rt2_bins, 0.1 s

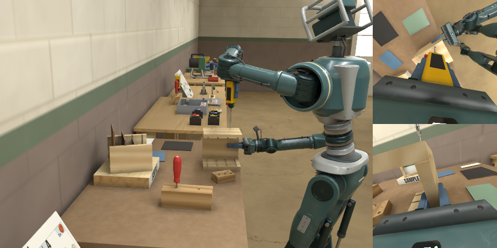R 506 24 92, 76 66 1, 66 -76 -1, 18. L 506 22 344, 0 0 -100, -100 7 0, 42. Base. Camera -550 1544 680, 64 -72 -25, -75 -67 1

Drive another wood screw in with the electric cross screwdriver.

0 128 128 128 128 128 128 255 128 128 127 128 128 128 181 128 128 128
